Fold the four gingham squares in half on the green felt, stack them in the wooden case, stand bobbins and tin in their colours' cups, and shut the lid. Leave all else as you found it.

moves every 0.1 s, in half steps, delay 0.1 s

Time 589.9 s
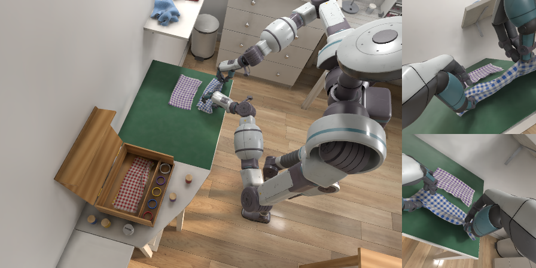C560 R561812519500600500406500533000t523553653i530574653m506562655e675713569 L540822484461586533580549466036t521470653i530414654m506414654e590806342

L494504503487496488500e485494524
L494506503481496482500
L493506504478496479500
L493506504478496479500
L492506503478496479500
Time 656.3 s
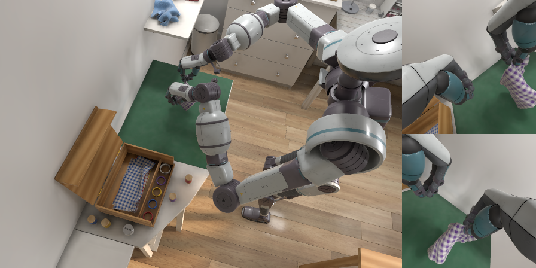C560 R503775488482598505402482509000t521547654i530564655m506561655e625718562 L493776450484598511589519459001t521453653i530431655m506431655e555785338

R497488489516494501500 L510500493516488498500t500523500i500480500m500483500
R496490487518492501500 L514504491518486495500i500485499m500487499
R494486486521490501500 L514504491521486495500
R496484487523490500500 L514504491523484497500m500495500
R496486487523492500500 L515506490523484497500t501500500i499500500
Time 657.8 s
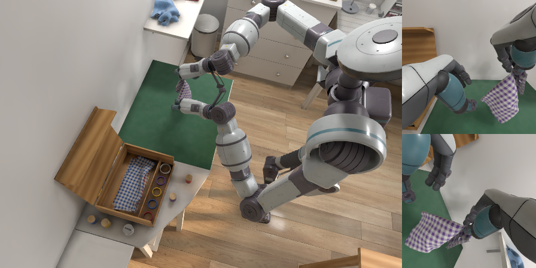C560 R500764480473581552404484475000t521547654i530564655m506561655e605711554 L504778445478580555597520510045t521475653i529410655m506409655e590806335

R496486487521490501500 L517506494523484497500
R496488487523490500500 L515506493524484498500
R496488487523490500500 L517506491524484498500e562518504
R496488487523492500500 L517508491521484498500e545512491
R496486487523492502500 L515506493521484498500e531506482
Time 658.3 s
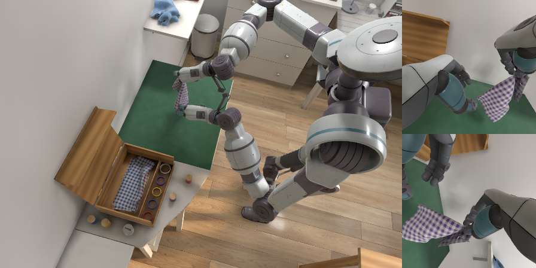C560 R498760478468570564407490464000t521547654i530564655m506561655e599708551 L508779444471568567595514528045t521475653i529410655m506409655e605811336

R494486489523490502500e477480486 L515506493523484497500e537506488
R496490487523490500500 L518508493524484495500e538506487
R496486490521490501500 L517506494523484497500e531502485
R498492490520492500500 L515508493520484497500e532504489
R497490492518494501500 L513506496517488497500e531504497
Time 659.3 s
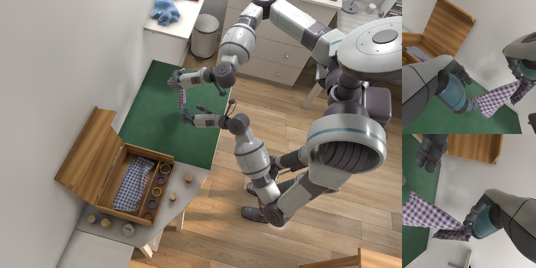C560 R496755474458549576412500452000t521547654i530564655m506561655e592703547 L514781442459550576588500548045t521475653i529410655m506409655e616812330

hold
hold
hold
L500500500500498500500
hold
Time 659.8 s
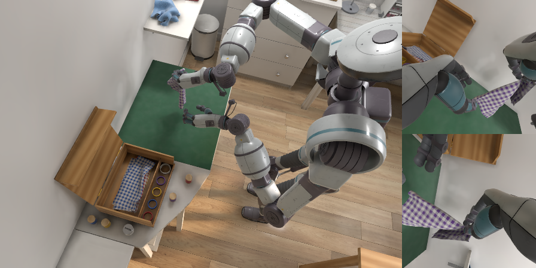C560 R496755474458549576412500452000t521547654i530564655m506561655e592703547 L514781442458550576588500548045t521475653i529410655m506409655e616812331

hold
hold
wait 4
L499500501501502501500
L499502501
L497506503501502504500
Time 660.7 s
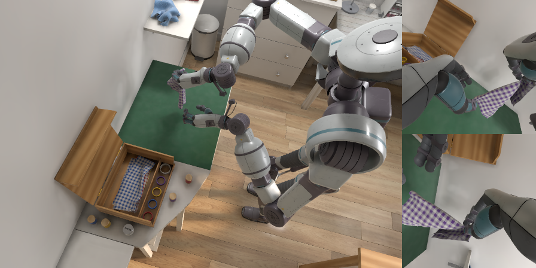C560 R496755474458549576412500452000t521547654i530564655m506561655e592703547 L514781442458549577588500548045t521475653i529410655m506409655e617812330

L496508504502502507500e504498487
L493512507504502510500e505498486
L492512511506502511500
L490516516506502511500
L489516517506504511500
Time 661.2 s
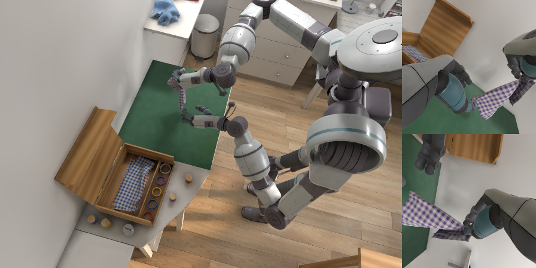C560 R496755474458550576412500452000t521547654i530564655m506561655e592703547 L512784444456544578589505546045t521475653i529410655m506409655e618812328

L488516519507504513500
L486518520506504514500
L486516523506504514500
L488516524506504511500
L485516527e499502518
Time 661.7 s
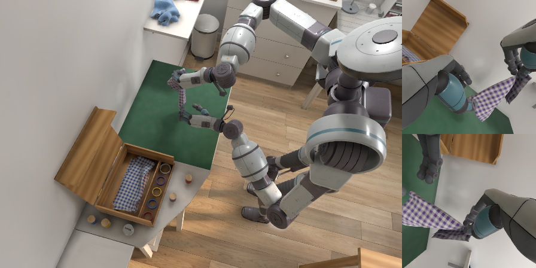C560 R496755474458549576412500452000t521547654i530564655m506561655e592703547 L508787449455535582589513543045t521475653i529410655m506409655e621812330

L484516529e486502523
L482512533e469498518
L482516533500500500500e458496509
L482508530e462496511
L486510526e479498516
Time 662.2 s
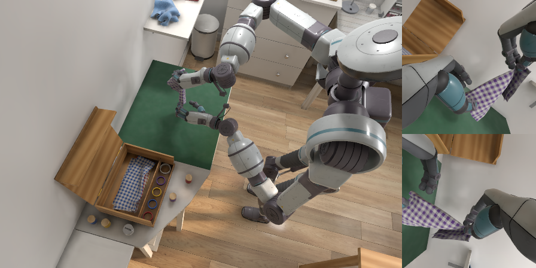C560 R496755474458549576412500452000t521547654i530564655m506561655e592703547 L504791457455533583589514543045t521475653i529410655m506409655e614812334

L490506519e489500517
L493504513
hold
hold
hold
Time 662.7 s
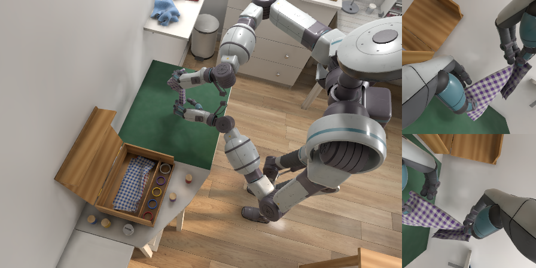C560 R496755474458549576412500452000t521547654i530564655m506561655e592703547 L502792461455533583589514543045t521475653i529410655m506409655e612812337

hold
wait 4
Lt500498500i500502500m500502500
Lt500495500i500505500m500505500
Lt500495500i500505500m500505500
Lt500496500i500505500m500505500
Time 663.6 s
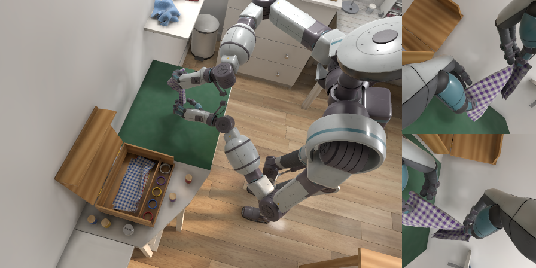C560 R496755474458549576412500452000t521547654i530564655m506561655e592703547 L502792461455533583589514543037t522471653i529414655m506413655e612812337

Lt500496500i500505500m500505500
Li500505500m500505500
Lt500496500i500505500m500505500
Lt500496500i500505500m500505500
Lt500496500i500505500m500505500
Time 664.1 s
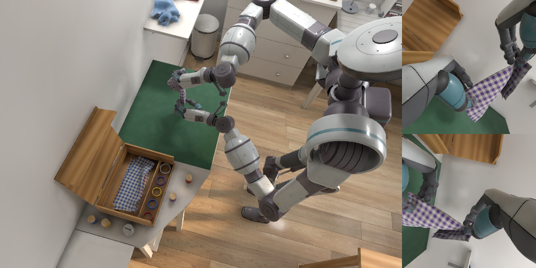C560 R496755474458549576412500452000t521547654i530564655m506561655e592703547 L502792461455533583589514543025t522466653i529421655m506421655e612812337

Lt500496500i501506500m500505500
Lt499496500i501506500m500505500
Lt499496500i500506500m500505500
Lt500495500i500506500m500506500
Lt500495500i500506500m500506500
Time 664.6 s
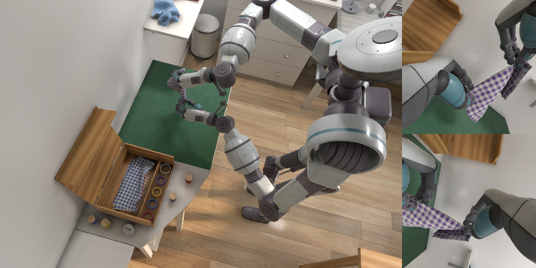C560 R496755474458549576412500452000t521547654i530564655m506561655e592703547 L502792461455533583589514543010t521460653i530430655m506428655e612812337

Lt500495500i500506500m500506500
Lt500495500i500506500m500506500
Lt500495500i500507499m500506500
Lt500495500m500506500
Lt500494500
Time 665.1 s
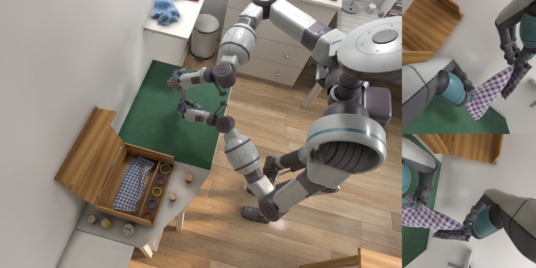C560 R496755474458549576412500452000t521547654i530564655m506561655e592703547 L502792461455533583589514543000t521455654i530436655m506437655e612812337

Lt500497499m500501499
Lt500493498i499506498m500502499
Lt501489497i499508497m500503498
Lt501486496i499510496m500504498
hold
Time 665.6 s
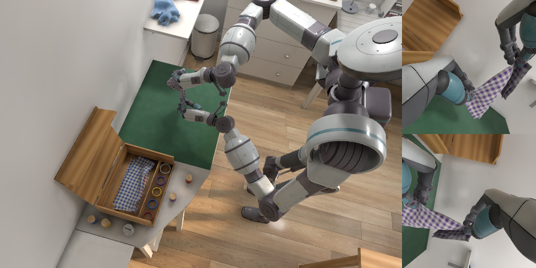C560 R496755474458549576412500452000t521547654i530564655m506561655e592703547 L502792461455533583589514543000t521454654i530436655m505440654e612812337

hold
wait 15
L500498497497500500500
R499500499497502500500 L498498493496502501500
R500498497492504500500 L497496489493504502500
R499498496489504500500 L495494485489506500500
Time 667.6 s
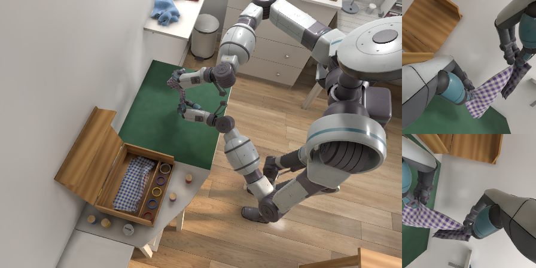C560 R496755474459551575412498453000t521547654i530564655m506561655e592703547 L502792459456535582590516542000t521453654i530436655m505440654e610812335

R500498494486504500500 L494490480484506499500
R500500494483506500500 L491490475482508499500
R500500494482508499500 L491488472480510500500
R500498494479508499500 L491486469479510502500e437468439
R500500494479508499500 L489484468477510500500e435464440
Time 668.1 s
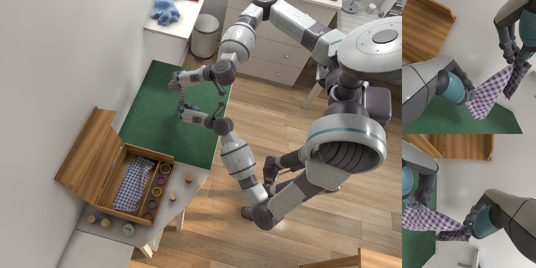C560 R496755472463563569409492459000t521547654i530564655m506561655e593705547 L500790453461548579592522532000t521453654i530436655m505440654e598806323

R500502494479508499500 L488486469479512499500e437462445
R500502494480508500500 L490484471479512499500e441462449
R500502494480508500500 L490486471477510500500e442460450
R501502496480508500500 L490482471477510500500
R501504496479508499500 L488482469479510499500
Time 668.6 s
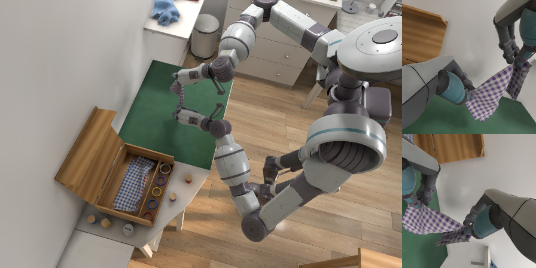C560 R497756470468574559407486467000t521547654i530564655m506561655e595708548 L498786445468562571594527519000t521453654i530436655m505440654e584796310

R503506494479508499500 L488482469479512499500
R500506494479508499500 L490480471477512500500
R501506493480508500500 L490480471479510502500
R503508494480508500500e509510505 L490480471477510500500
R503508494479508499500e509508505 L490480473479510499500
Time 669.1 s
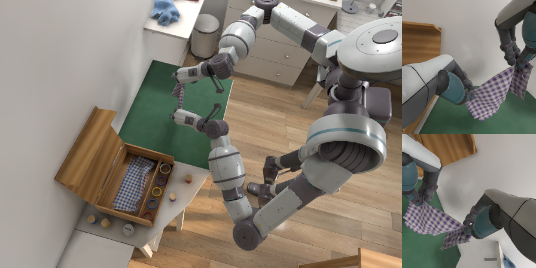C560 R497758468472584546404481477000t521547654i530564655m506561655e597712549 L495782437473575561595530505000t521453654i530436655m505440654e572786301

R501506493479508499500 L490478473479510499500
R500508492479508499500 L488480475479510499500
R501510490480508500500 L488478475477512500500e457446475
R503512491480508500500 L490478476477512500500e459446477
R501510490480508500500 L491476478479510502500e463450481
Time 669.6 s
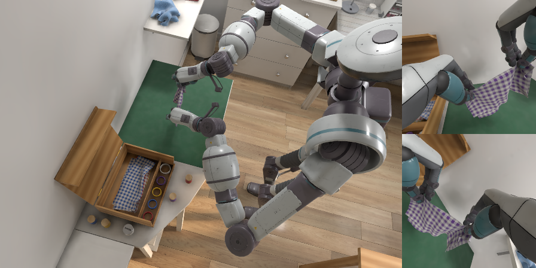C560 R498761465476592532403479488000t521547654i530564655m506561655e599715550 L493777430478585548595529491000t521453654i530436655m505440654e561773295

R503512489479508499500 L491478478479510499500e464456485
R501512487479508499500 L490478479479510499500
R500510489477508500500 L490480479477510500500
R498508487479508502500 L491480480479510502500
R501508487480508500500 L491480480479510499500
